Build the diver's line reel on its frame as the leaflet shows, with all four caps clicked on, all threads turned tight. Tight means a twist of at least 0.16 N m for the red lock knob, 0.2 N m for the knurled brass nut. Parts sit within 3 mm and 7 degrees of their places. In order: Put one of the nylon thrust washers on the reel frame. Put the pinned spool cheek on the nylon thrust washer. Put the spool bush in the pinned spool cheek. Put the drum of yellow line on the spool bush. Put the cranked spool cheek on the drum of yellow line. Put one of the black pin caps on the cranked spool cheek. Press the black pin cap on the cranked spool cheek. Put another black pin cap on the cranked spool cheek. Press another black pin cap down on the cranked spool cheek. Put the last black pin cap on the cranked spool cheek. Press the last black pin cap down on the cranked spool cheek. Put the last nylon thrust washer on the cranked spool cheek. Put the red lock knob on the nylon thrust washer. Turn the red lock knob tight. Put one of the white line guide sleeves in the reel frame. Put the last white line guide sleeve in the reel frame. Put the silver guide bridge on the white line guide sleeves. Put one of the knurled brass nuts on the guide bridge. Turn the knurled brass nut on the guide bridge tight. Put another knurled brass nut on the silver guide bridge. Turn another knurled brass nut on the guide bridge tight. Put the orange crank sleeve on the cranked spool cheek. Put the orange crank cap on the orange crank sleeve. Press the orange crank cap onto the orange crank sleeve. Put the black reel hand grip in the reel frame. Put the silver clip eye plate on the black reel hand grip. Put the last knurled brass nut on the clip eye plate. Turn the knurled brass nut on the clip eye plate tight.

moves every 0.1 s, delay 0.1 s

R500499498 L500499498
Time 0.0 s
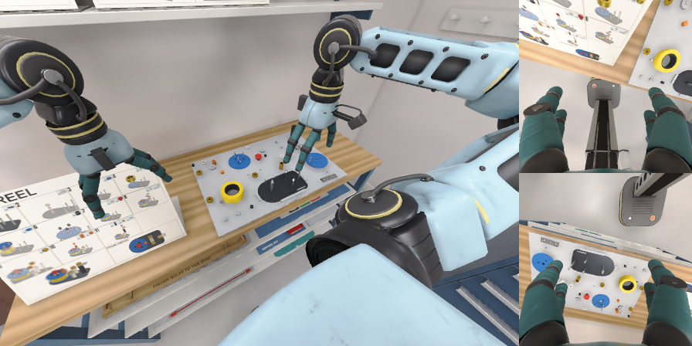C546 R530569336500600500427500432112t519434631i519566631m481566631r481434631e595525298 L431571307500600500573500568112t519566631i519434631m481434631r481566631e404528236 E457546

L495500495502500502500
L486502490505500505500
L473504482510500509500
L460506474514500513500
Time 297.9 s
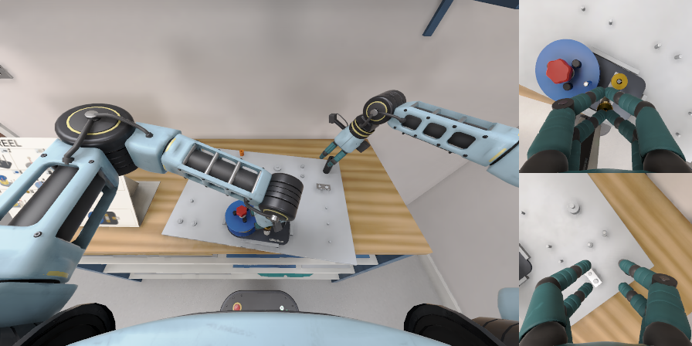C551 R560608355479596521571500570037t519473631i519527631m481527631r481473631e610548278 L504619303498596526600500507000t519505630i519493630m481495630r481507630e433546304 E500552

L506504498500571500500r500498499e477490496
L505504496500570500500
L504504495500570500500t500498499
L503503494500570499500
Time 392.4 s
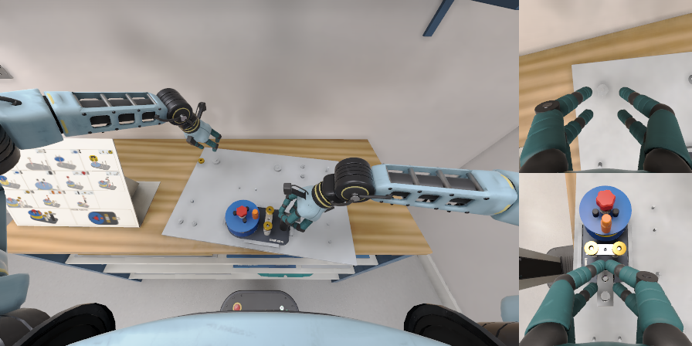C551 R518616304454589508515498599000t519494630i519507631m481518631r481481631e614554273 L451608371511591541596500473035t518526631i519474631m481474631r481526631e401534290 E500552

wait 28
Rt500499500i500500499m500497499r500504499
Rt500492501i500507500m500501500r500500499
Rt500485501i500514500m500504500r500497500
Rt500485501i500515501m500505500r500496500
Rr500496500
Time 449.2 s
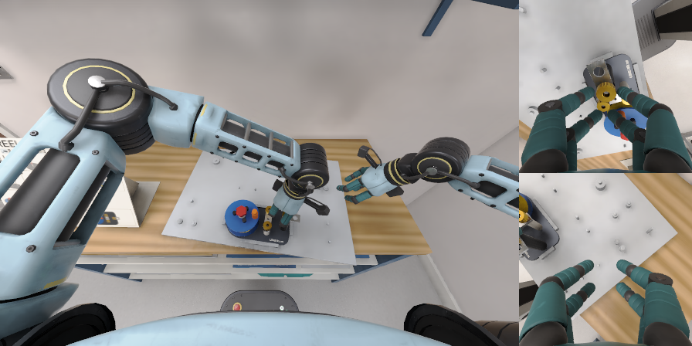C551 R565608322470590531573501568030t519477631i519523631m481523631r481477631e624551242 L514615306488599508449500414035t519526631i519475631m481483631r481517631e450531300 E500552

L499498498t500497501
L499493498
L498486499499500499500t500505500i500494500m500491500r500509500
L492479500497498495500t500511500i500488500m500487500r500513500
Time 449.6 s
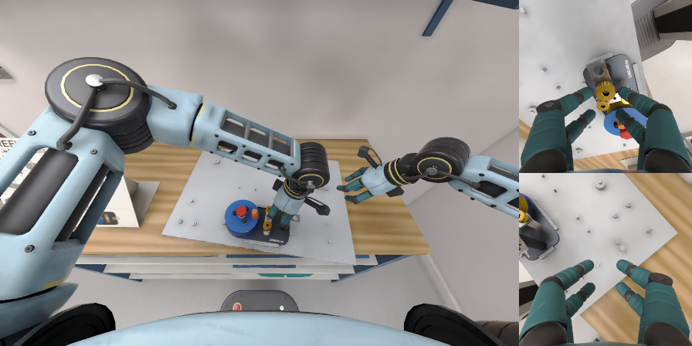C551 R565608322470590531573501568030t519477631i519523631m481523631r481477631e624551241 L514614306488599508449500414032t519524631i519476631m481477631r481523631e450531300 E500552

L484474501493495489500i500489500
L474473503490492481500
L467473504487489475500
L464474504487488472500
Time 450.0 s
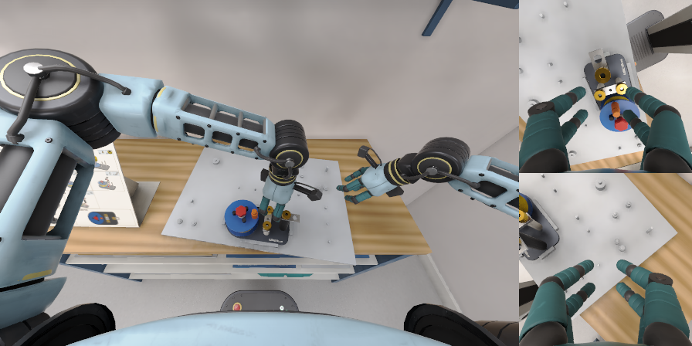C551 R565608322470590531573501568030t519477631i519523631m481523631r481477631e624551242 L507604307508600497456501410054t519535631i519465631m481465631r481535631e429530300 E500552

L464476503487488472500
L468479502489490475500e429519475
L473482501491492478500
L480487501494494483500
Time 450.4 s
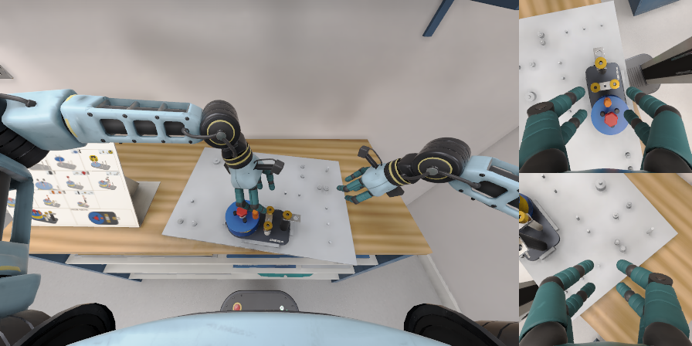C551 R565608322470590531573501568030t519477631i519523631m481523631r481477631e625551241 L497596308540591487468500405054t519535631i519465631m481465631r481535631e403536292 E500552

L485490501496495488500
L491494501497497493500
hold
hold
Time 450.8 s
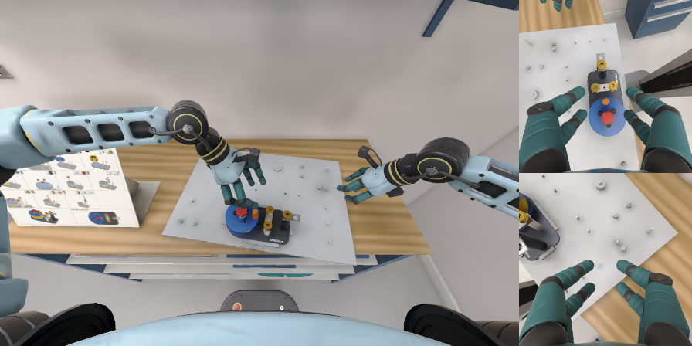C551 R565608322470590531573501568030t519477631i519523631m481523631r481477631e625551241 L493593309550585486472500404054t519535631i519465631m481465631r481535631e395540288 E500552

L500500498500500500500
hold
L499500498
hold
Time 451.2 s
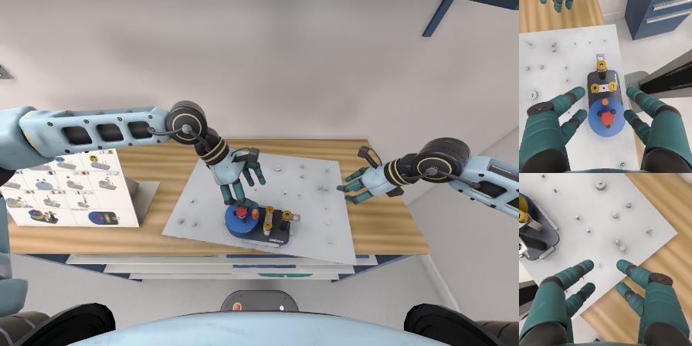C551 R565608322470590531573501568030t519477631i519523631m481523631r481477631e625551241 L493593308550585485472500404054t519535631i519465631m481465631r481535631e395540287 E500552

hold
hold
hold
hold
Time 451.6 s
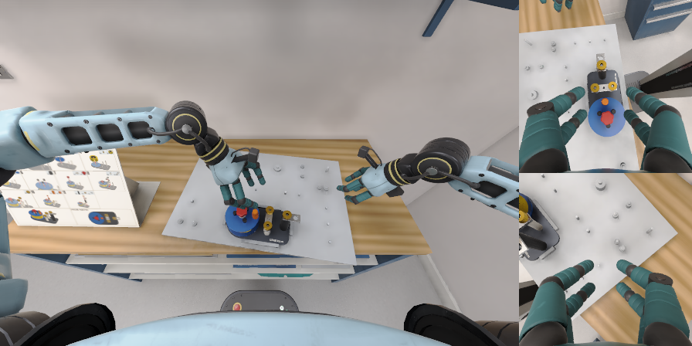C551 R565608322470590531573501568030t519477631i519523631m481523631r481477631e625551241 L493593308550585485472500404054t519535631i519465631m481465631r481535631e395540287 E500552

hold
hold
hold
hold
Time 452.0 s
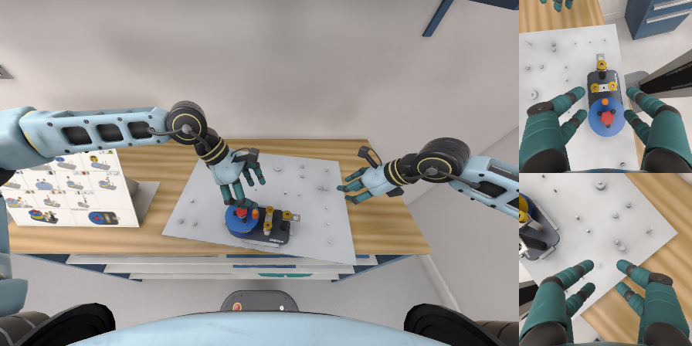C551 R565608322470590531573501568030t519477631i519523631m481523631r481477631e625551241 L493593308550585485472500404054t519535631i519465631m481465631r481535631e395540287 E500552

done
